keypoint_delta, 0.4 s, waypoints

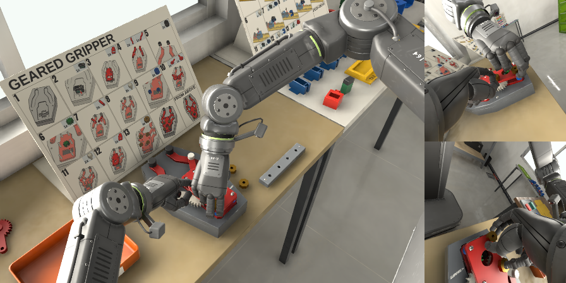R 19 625 431, 0 100 2, -18 2 -98, 22, tips 14 22 104, 20 56 105, 5 57 105, -9 36 47, -18 35 43. L -54 635 427, 32 94 9, -40 22 -89, 0, tips 27 -65 79, 24 -92 102, 4 -33 53, -8 -32 49, -19 -32 46. Base. Camera 701, 1 72 69, 100 -1 0

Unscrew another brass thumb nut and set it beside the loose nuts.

R500498500530501482470499511t500501500i500500500m500501500r500500501l501499501 L501503501498500497498501497t500500500i497508502m500500500r500500500l500500501 B500500500
